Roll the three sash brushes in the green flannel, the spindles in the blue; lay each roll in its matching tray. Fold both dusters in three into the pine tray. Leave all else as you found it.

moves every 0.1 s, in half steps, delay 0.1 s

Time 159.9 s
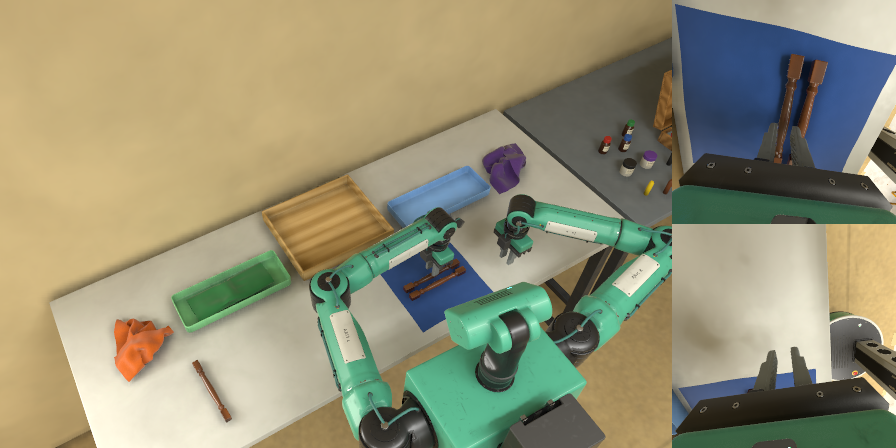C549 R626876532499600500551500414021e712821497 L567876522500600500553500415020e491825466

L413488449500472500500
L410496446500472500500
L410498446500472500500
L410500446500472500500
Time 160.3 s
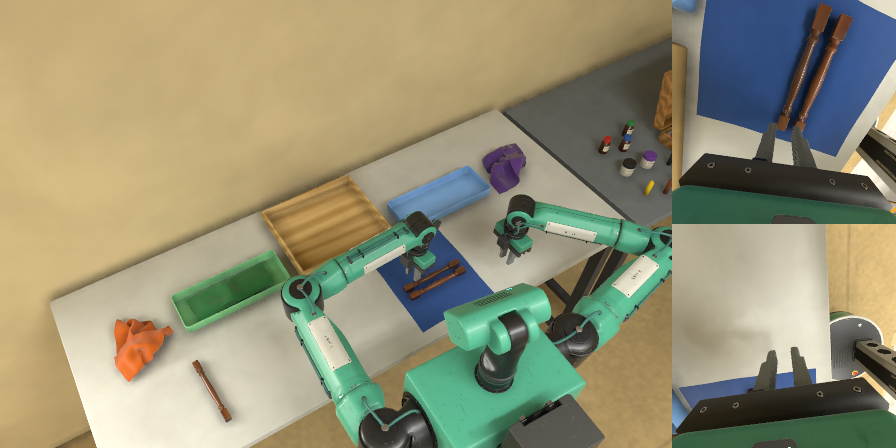C549 R626876532500600500551500414021e712822497 L551875512500600500567500426023e472825457

L410500446498472501500e419504441
L410500446498472501500e425500439
L410500446500474500503e428500434
L410502446500472500500e428502428
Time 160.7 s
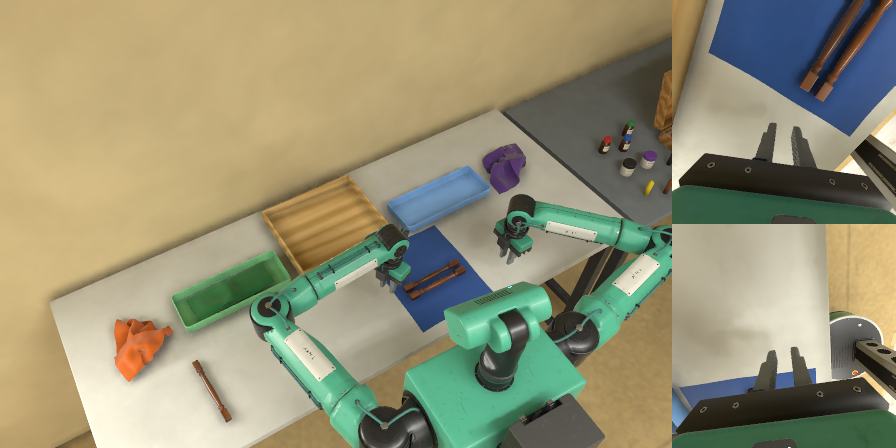C549 R626876532499600500551500414021e712821497 L529875500500600501582500443026e455825443

L411500448499472498500
L410498446498472501500
L410498446498474501500
L410500446500472500500
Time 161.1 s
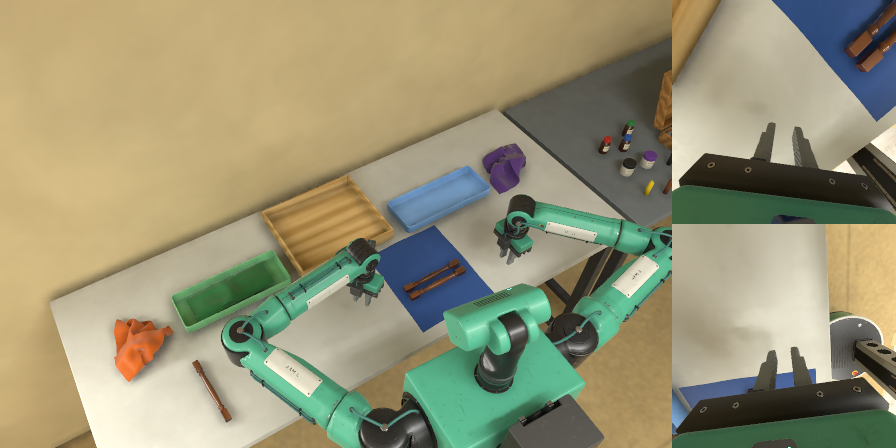C549 R626876532500600500551500414021e712822497 L513875490500600500591500459026e442826426

L412500445500472500503
L412500445500474500500e458498410
L410500446500474500500e461492405
L410500446500472500500
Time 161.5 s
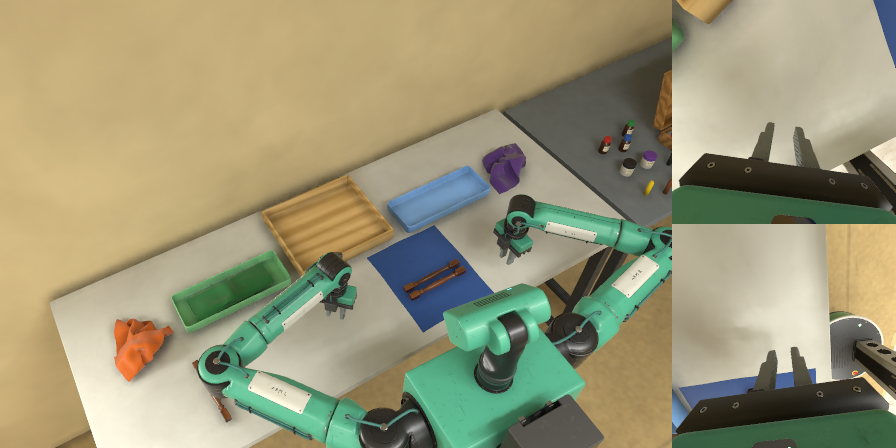C549 R626876532499600500551500414021e712821497 L494875479500600501597500478029e432826406

L410500446498472501500
L411496448498472501500
L411500448500472500503
L410500446500472500500
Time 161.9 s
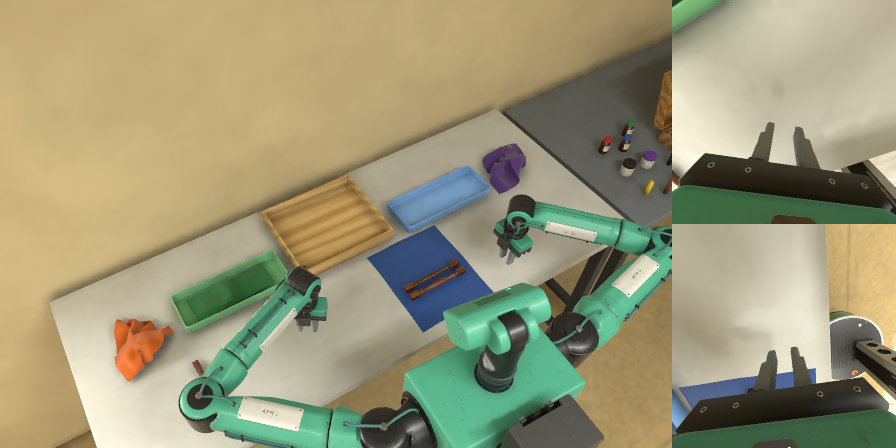C549 R626876532500600500551500414021e712822497 L473876467501600500600499501030e427826385

L410500446500474500500
L413500447500474500500
L413500447501472502500e501490422
L413498447499472502500
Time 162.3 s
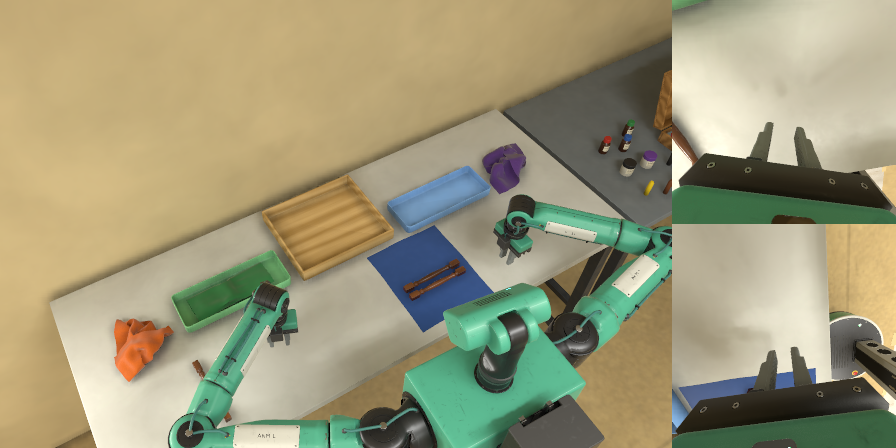C549 R626876532500600500551500414021e712822497 L454876456501600501598499521032e426826366

L413498447500472500500
L413500447500472500503
L410500446500472500500
L413498447500474500504
